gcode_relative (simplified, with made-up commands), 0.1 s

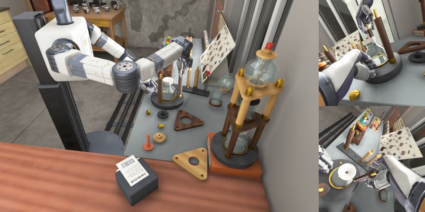R 628 -98 188, 0 0 -100, 37 93 0, 30, tips 15 24 124, 24 69 125, 6 70 125, -10 40 66, -21 40 59. L 480 -67 47, 59 -22 -77, -81 -13 -58, 3, tips 15 -38 124, 24 -56 126, 6 -56 125, -10 -40 66, -22 -39 60. Base. Camera 425 -1056 710, 7 79 -61, 100 -9 0

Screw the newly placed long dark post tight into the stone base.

T1 G91 G1 X0.0 Y0.2 Z-0.4 A0.1 B0.0 C11.0 S29.7
T2 G91 G1 X0.0 Y0.0 Z0.0 A0.0 B0.0 C0.0 S20.8
